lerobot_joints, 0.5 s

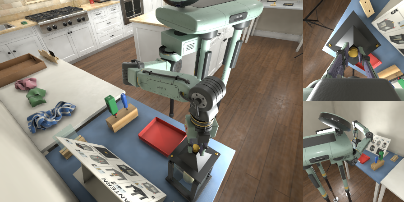R joints -22 110 -80 79 109 -103 44, 461 505 1010, -1 0 -100, 88 -48 -1, 24. Torso joints 614. Base. Camera 713 711 1505, -32 -68 -66, -87 48 -7
{"j1.pos": -22.4, "j2.pos": 110.4, "j3.pos": -80.0, "j4.pos": 79.1, "j5.pos": 108.9, "j6.pos": -103.0, "j7.pos": 44.1, "grip.pos": 20, "t1.pos": 613.9, "forward.pos": 0.0, "left.pos": 0.0, "turn_left.pos": 0.0}

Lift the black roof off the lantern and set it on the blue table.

{"j1.pos": -24.1, "j2.pos": 112.8, "j3.pos": -77.0, "j4.pos": 91.3, "j5.pos": 113.8, "j6.pos": -101.3, "j7.pos": 59.0, "grip.pos": 0, "t1.pos": 615.6, "forward.pos": -0.2, "left.pos": 0.0, "turn_left.pos": 0.0}
